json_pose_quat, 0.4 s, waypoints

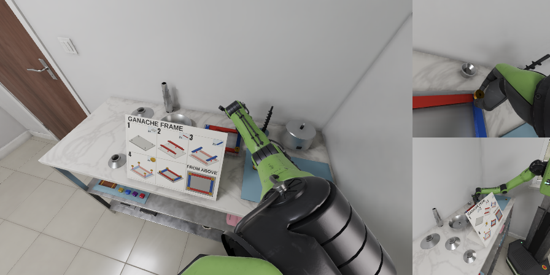R 502 -597 47, 0 0 -100, 8 -100 0, 12, tips 16 29 124, 15 66 125, 7 45 62, -10 43 56. Base. Head -38 48. Camera 112 -49 690, 53 -41 -74, -62 -79 0
{"arm": {"position": [0.502, -0.597, 0.047], "rotation": [0.001, -0.999, -0.040, 0.000], "gripper": 0.012, "thumb": [0.016, 0.029, 0.124], "index": [0.015, 0.066, 0.125], "middle": [0.007, 0.045, 0.062], "ring": [-0.010, 0.043, 0.056]}, "base": [0.000, 0.000, 0.000], "head": [-0.663, 0.839]}

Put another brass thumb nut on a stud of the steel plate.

{"arm": {"position": [0.502, -0.596, 0.043], "rotation": [0.001, -0.999, -0.044, 0.000], "gripper": 0.000, "thumb": [0.018, 0.042, 0.121], "index": [0.017, 0.054, 0.122]}}
